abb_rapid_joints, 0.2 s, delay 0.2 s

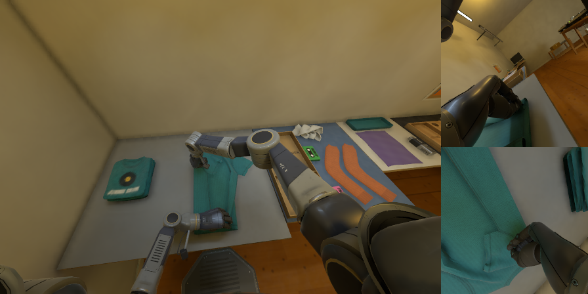R joints -11 71 -105 34 82 -57 -59, 588 5 57, 38 -55 -75, -15 76 -63, 0, tips 13 46 121, 24 51 126, 3 52 126, -12 51 121, -28 53 110. L joints -5 -13 -9 82 78 -73 -107, 261 -65 35, 0 -62 -79, 1 79 -62, 0, tips 13 -43 123, 21 -46 124, 4 -52 126, -12 -47 122, -28 -49 109. Torso joints 682. Base. Camera 111 -10 740, 65 -9 -76, -14 -99 0
T_ROB_R: MoveAbsJ [-10.5,71.1,-105.3,34.1,81.7,-56.6,-59.0], vmax, fine, tool0;
T_ROB_R: g_MoveTo 0.0;
T_ROB_R: Set_thumb [12.6,45.8,120.8];
T_ROB_R: Set_index [24.3,50.7,125.7];
T_ROB_R: Set_middle [2.8,51.8,126.2];
T_ROB_R: Set_ring [-12.1,51.1,121.4];
T_ROB_R: Set_little [-28.0,53.3,109.6];
T_ROB_L: MoveAbsJ [-4.7,-12.6,-8.7,82.1,78.1,-72.6,-107.2], vmax, fine, tool0;
T_ROB_L: g_MoveTo 0.0;
T_ROB_L: Set_thumb [12.9,-43.0,123.4];
T_ROB_L: Set_index [21.0,-46.3,124.3];
T_ROB_L: Set_middle [4.1,-52.1,126.4];
T_ROB_L: Set_ring [-12.4,-47.1,121.9];
T_ROB_L: Set_little [-27.9,-48.7,109.4];
Set_torso [682.4];
Set_base [0.0,0.0,0.0];

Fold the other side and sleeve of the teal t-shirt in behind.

T_ROB_R: MoveAbsJ [-16.5,68.6,-105.1,25.9,81.3,-56.9,-63.9], vmax, fine, tool0;
T_ROB_R: Set_thumb [12.1,44.8,121.3];
T_ROB_R: Set_index [23.8,50.7,125.8];
T_ROB_R: Set_middle [2.8,50.8,126.2];
T_ROB_R: Set_ring [-12.1,51.2,121.4];
T_ROB_R: Set_little [-27.9,53.4,109.5];
T_ROB_L: MoveAbsJ [-3.9,-11.8,-8.2,78.4,81.6,-74.3,-111.2], vmax, fine, tool0;
T_ROB_L: Set_thumb [19.1,-72.1,108.2];
T_ROB_L: Set_index [18.4,-29.8,115.8];
T_ROB_L: Set_middle [4.7,-41.5,120.9];
T_ROB_L: Set_ring [-12.4,-47.7,121.8];
T_ROB_L: Set_little [-27.7,-49.3,109.4];
